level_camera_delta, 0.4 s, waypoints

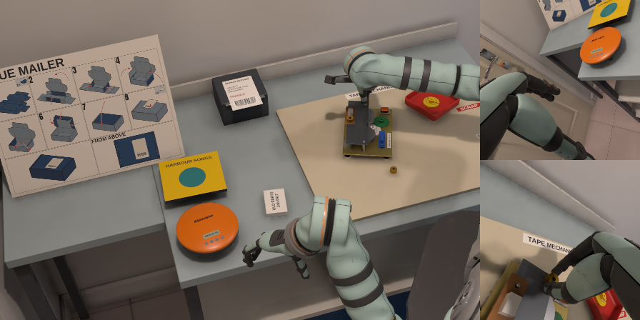R 213 1156 1313, 0 100 0, 35 0 94, 4, tips 12 27 105, 13 51 105, 6 38 52. L -16 1028 740, 0 100 0, 92 0 -40, 81, tips 13 10 103, 18 -89 104, 3 -89 105. Base. Camera 1222, -6 71 70, 100 8 0

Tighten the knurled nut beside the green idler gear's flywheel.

R500500499500447500505t500496500i500504500m500500501 L500500500500500500500 B500500500
